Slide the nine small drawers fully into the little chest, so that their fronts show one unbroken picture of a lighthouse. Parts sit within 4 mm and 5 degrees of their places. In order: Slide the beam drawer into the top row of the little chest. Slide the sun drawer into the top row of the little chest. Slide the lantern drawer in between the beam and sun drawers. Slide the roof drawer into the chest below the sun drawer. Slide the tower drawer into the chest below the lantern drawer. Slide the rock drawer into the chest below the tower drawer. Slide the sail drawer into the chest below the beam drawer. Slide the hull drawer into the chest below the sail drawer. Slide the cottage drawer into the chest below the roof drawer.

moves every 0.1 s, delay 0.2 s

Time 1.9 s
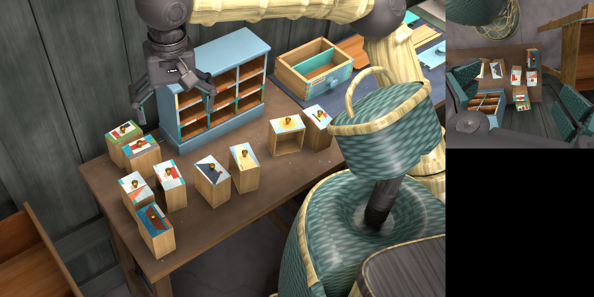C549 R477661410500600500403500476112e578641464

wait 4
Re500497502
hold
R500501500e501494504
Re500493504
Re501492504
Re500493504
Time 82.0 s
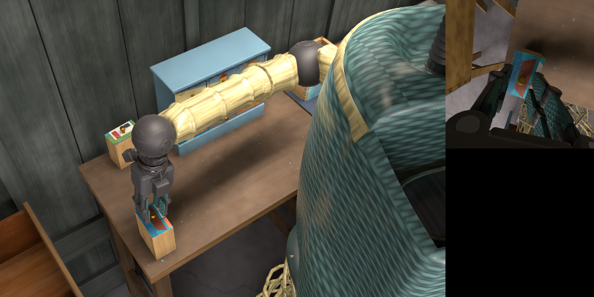C549 R459740407489599492582514556033e554699491

R500509500
hold
hold
R500500500500500500467
hold
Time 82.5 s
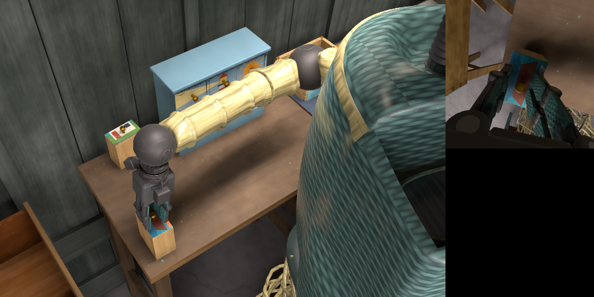C549 R458744407488599492582514556033e555701490

hold
hold
hold
hold
R504491502
R508484507501498501500e506495508
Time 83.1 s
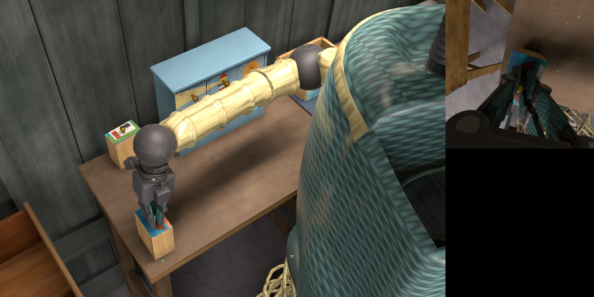C549 R458744407489599492582514556010e555701490

R515482518504489506500e517488520
R522485527507479510500e529481532
R524490531509475512500
R523496532511474514500
R521499531514474515500
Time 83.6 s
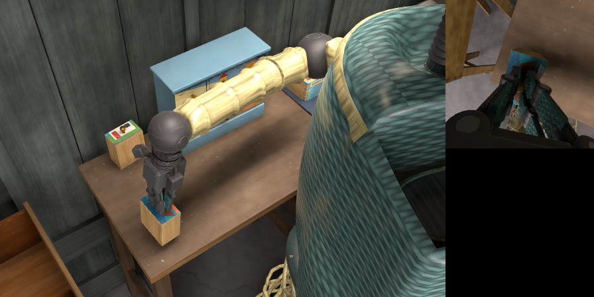C549 R466737415479598496566517573010e566693503

R522500530516476515500
R522501529517478515500
R521502527519479515500
R521504526521481515500e536484517
R520506523523484514500
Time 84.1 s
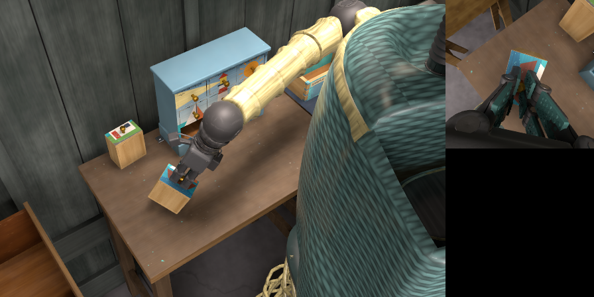C549 R478737432451587507523505597010e588680518

R520508521526486513500
R519509519528489512500
R518511517529492510500
R517513516530495507500
R516514514532499505500
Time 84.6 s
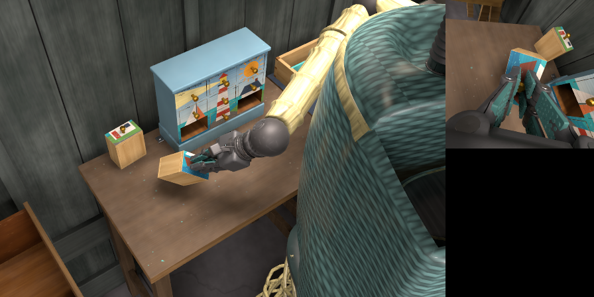C549 R489741444428563527500461592010e599675523

R515514512533502503500
R513515511533505500500
R511515512532507498500
R508513511530510496500e466521480
R506511511528511494500e483536479
